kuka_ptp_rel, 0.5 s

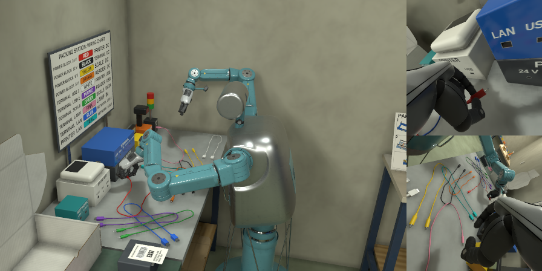R joints 10 122 14 101 -24 67 94, 482 -332 199, 26 0 -97, 0 100 0, 12, tips 17 28 106, 17 66 108, 6 44 74. L joints 91 25 -67 101 38 -115 107, 618 147 47, 13 -11 -99, -67 -74 0, 1, tips 17 -34 106, 19 -56 108, 6 -45 63. Torso joints 144. Base. Camera 3 1690 974, 16 -90 -40, -98 -19 4

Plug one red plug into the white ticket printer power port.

R: PTP_REL {A1 0.30, A2 0.01, A3 0.00, A4 -0.04, A5 0.04, A6 0.20, A7 0.10}
R: GRIP(12.2)
L: PTP_REL {A1 12.06, A2 4.39, A3 -14.88, A4 -4.50, A5 15.26, A6 -0.02, A7 20.87}
L: GRIP(0.0)
SET_torso({t1 -1.3})
